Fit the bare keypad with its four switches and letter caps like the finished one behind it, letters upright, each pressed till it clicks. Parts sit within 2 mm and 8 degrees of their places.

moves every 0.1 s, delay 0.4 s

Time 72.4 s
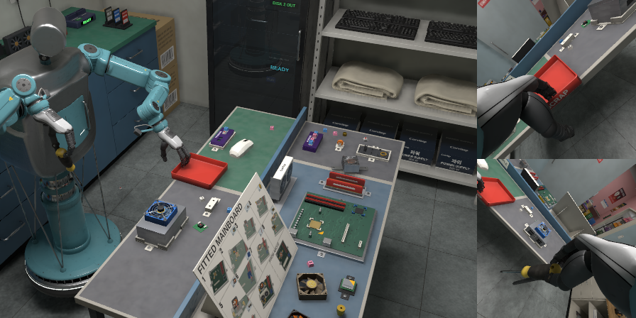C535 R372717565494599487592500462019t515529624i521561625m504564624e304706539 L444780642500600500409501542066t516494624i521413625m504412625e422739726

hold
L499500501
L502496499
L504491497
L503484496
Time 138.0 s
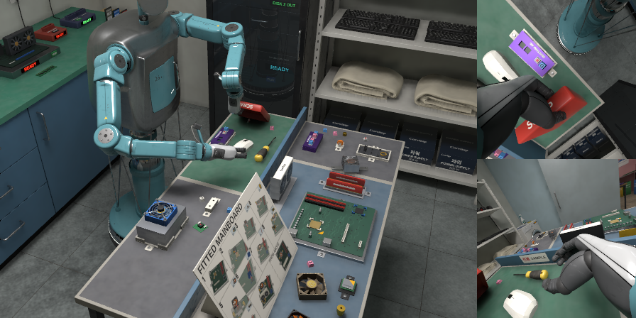C535 R506758631538544581591500458042t515518624i521575625m504575625e394739615 L510756714535540584516409537000t515464623i521449625m504448625e502695750

hold
L500500500
L500499500
R498498500498499500500 L502495505499500501500
R495497500495498500500 L505488511496500502500
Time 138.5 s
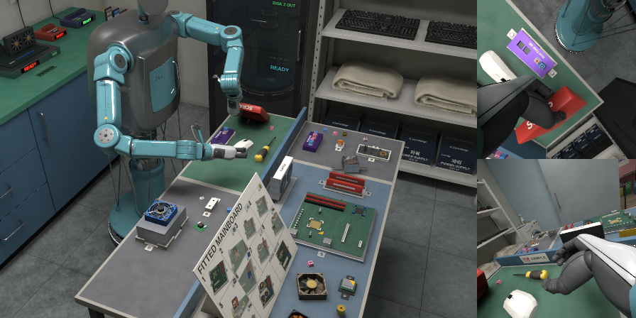C535 R506758631538544581591500458042t515518624i521575625m504575625e394739615 L510757713536538585515408535000t515464623i521449625m504448625e500698748

R491494499490496500500 L509478519491500504500
R488492498486494500500 L511471524486499506500
R486490498484493500500 L512468526483499507500i499508497m501509495
R485490498483493500500 L512468526483500507500
R484490498483493499500 L512469525483500507500
R484490498483492499500 L512470524483500508500e504490552
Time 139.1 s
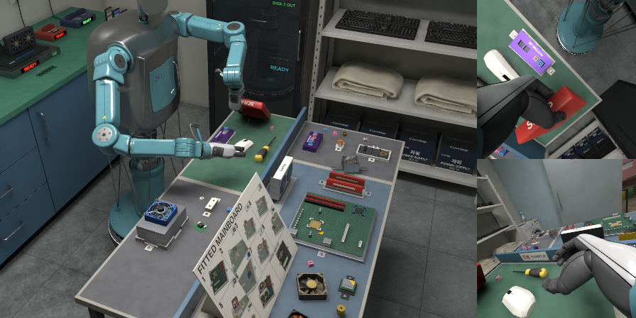C535 R504758631536548580592498460042t515518624i521575625m504575625e393737614 L511753716535543583517410539000t515464623i521449625m504448625e504694756

R485490499483492500500 L512472523483499507500e500492550
R485490499483493500500 L512477519483497506500
R484491499483493500500 L513487509484493504500
R484492499483493500500 L513497499485490502500
R485491498483492500500 L514501494485488500500
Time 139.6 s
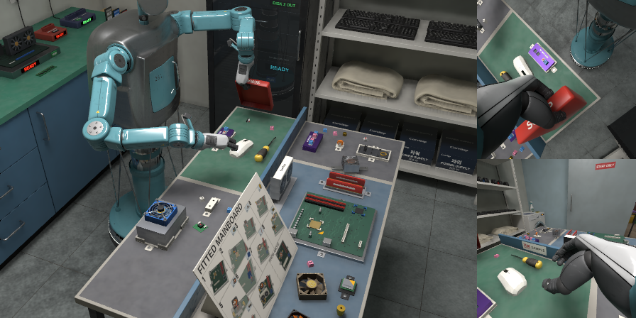C535 R495753629526572564596486476042t515518624i521575625m504575625e387729608 L517736730527573563529432567000t515464623i521448625m504448625e511687786

R485491499483492500500 L513502494485488499500
R485491500483493500500 L512502494485488500500
R484491499483493500500 L512502494484488500500
R483492499483493500500 L513503494484488500500
R480492500484494501500 L512503495485488500500
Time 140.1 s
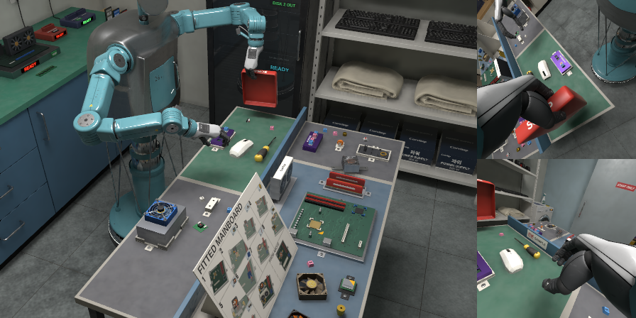C535 R487749628520589540598481495042t515518624i521575625m504575625e382720605 L524731733515590540522457588000t515464623i521448625m504448625e509689802

R471493501486498506500 L512503495485488500500
R463495502489504509500 L512502495485488499500
R465497503493507510500 L512503495485488499500e493508517
R473499503497507509500 L512503495484488500500e493508516
R483500502499506507500 L512503494484489500500e493509515
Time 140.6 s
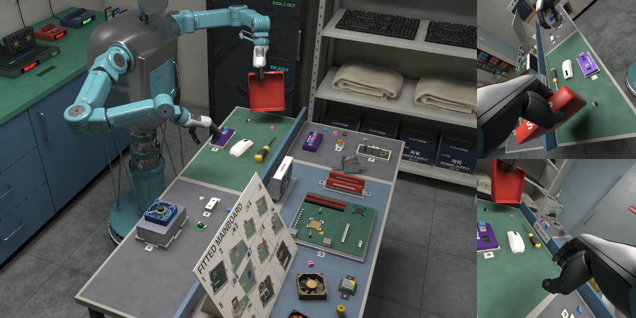C535 R477745626517598513597482513042t515518624i521575625m504575625e376711603 L530733729509598516500484599000t515464623i521448625m504448625e507695812

R489500501500504504500 L512504494485489500500
R494500500 L511503494485488499500
R497500500501500501500 L509504495485488498500
L505505494486487496500
L500506492488486493500
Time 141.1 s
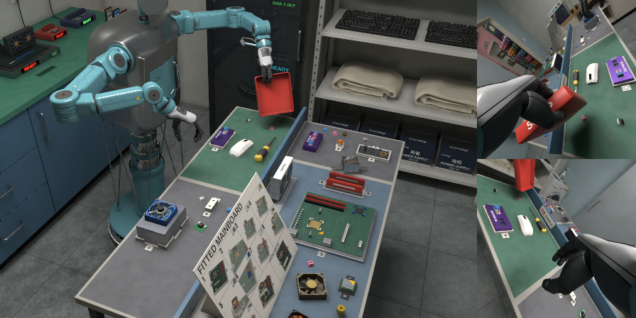C535 R461743627502600500600498505042t515518624i521575625m504575625e367699604 L537735725508599489479512597000t515464623i521448625m504448625e503699820

L496507491490486492500
L496506491490486491500
L496506490490485491500
L496506490489485491500
L496506490489485491500
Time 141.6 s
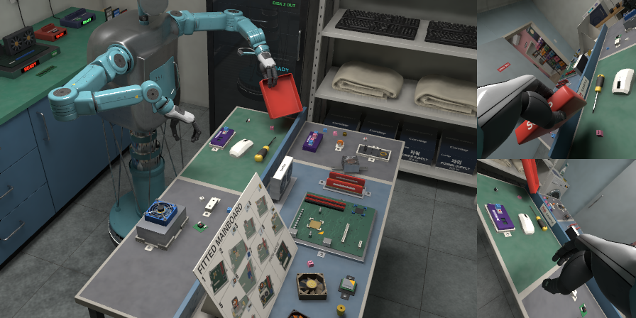C535 R460743627500600501600500503042t515518624i521575625m504575625e366697604 L541737721519593468459537583000t515464623i521448625m504449625e500705826

L497506491490486491500
L497506491490486490500
L496506491490486491500
L496506492491487492500
L498504493493490493500
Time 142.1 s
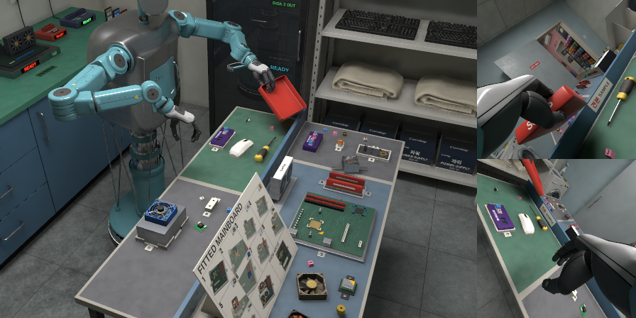C535 R460743627500600501600500503042t515518624i521575625m504575625e366697604 L539740715542581460447558562000t515464623i521448625m504449624e497721823

L499503495496493495500
L499501497497496497500
L499501499499498498500
hold
hold
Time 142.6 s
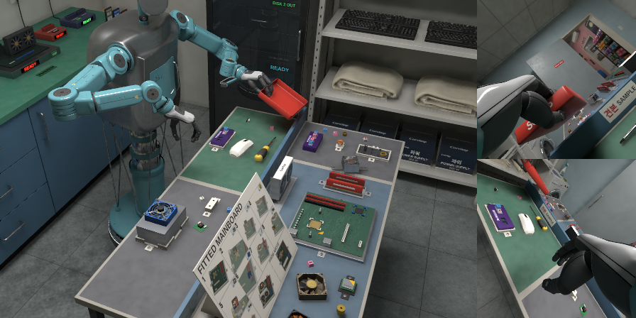C535 R460743627500600501600500503042t515518624i521575625m504575625e366697604 L538743711562567460444574538000t516464623i521448625m504449624e492739813

L500500499
Lt501478491
hold
B499500500
B497496498
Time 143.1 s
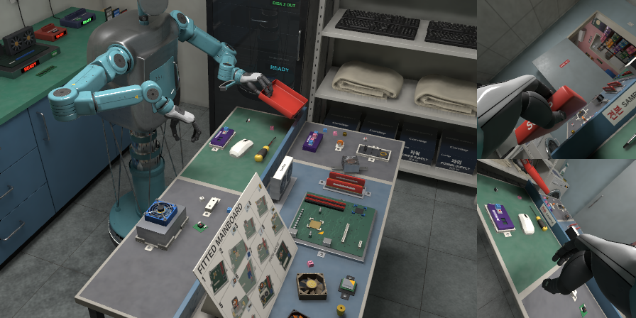C535 R460743627500600501600500504042t515518624i521575625m504575625e366697604 L538744710566564461445576534000t516464623i521448625m504449624e490742811

B494488496
B490478493
B485470489
L498499499 B481463486
B478456485
B475451483
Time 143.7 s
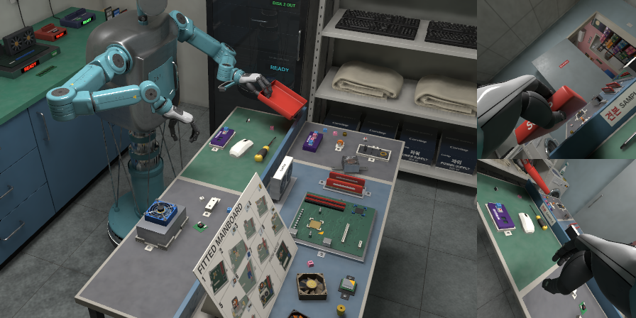C535 R457743625500600500600500503042t515518624i521575625m504575625e363697603 L537744708565565460445576534000t515464623i521448625m504449624e489742809

B472446481
B471443479
B470441479
B469441479
B469441479
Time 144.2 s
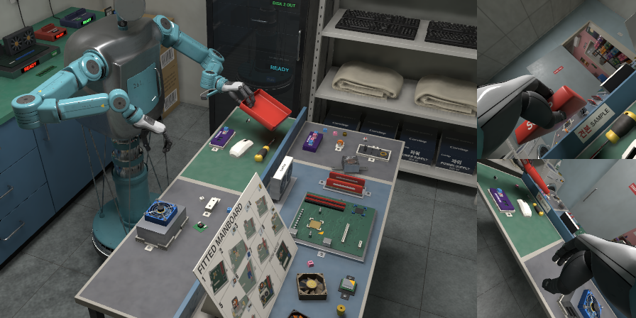C535 R433743607500600501600500498042t515518624i521575625m504575625e338697589 L516744685563565457447576537000t515464623i521448625m504449624e474742788

L500499501499500500500 B470443479
B472446480
B475450482
R501500501 B478455484
B481462486
